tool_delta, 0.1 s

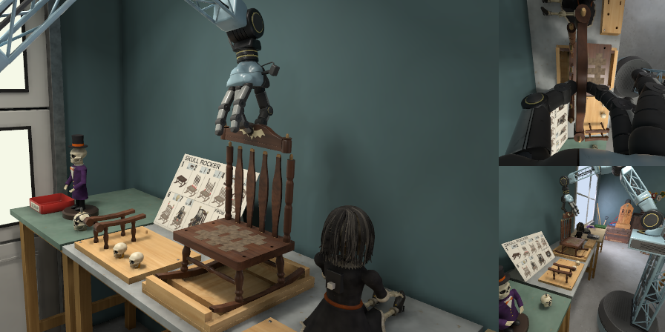R 17 155 1236, 12 97 -23, -72 -7 -69, 10, tips 0 -19 175, 30 95 176, 0 14 177, -30 96 176. Camera 589, 1 21 98, 100 -4 0

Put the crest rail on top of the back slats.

R500481501500501500490t500531484i500500500m500456471r500500500
